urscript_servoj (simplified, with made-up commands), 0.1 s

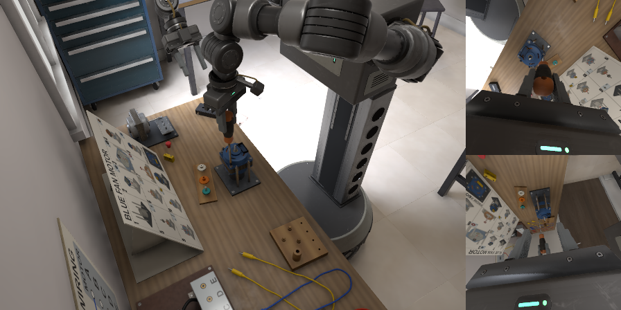R joints 116 58 -110 123 -41 28 -101, 448 -191 277, 0 69 -73, -100 0 0, 51. L joints 122 10 -109 101 -71 29 113, 492 74 271, 0 1 -100, 93 37 1, 32. Torso joints 700. Base. Camera 819 681 895, -33 -59 -74, -85 53 -5
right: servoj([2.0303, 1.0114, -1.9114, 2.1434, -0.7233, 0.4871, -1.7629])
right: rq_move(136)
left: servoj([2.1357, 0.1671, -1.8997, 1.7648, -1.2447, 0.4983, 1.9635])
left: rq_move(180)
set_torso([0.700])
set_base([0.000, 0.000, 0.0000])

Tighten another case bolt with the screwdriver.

right: servoj([2.0305, 1.0133, -1.9116, 2.1443, -0.7234, 0.4873, -1.7640])
left: servoj([2.1342, 0.1665, -1.9016, 1.7702, -1.2407, 0.4938, 1.8998])
left: rq_move(255)
set_base([0.000, 0.000, 0.0001])
